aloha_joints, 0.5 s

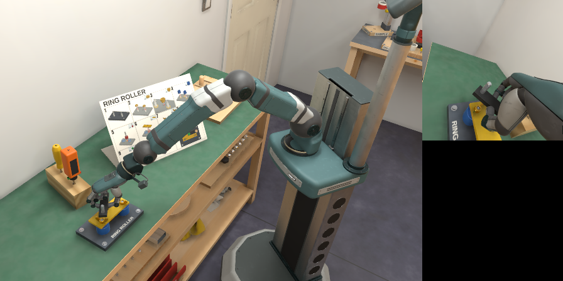R joints 4 50 80 4 11, 791 -26 116, 19 10 -98, 96 -22 16, 10, tips 17 30 106, 18 64 109, 6 45 63. Torso joints 670. Base. Camera 916 920 1133, -37 -70 -62, -91 42 7
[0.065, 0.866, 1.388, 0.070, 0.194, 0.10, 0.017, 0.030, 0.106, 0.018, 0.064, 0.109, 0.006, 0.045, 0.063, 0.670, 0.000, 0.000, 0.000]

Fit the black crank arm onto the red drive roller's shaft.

[0.065, 0.867, 1.393, 0.063, 0.196, 0.00, 0.020, 0.054, 0.094, 0.024, 0.036, 0.086, 0.006, 0.045, 0.063, 0.670, 0.000, 0.000, 0.000]
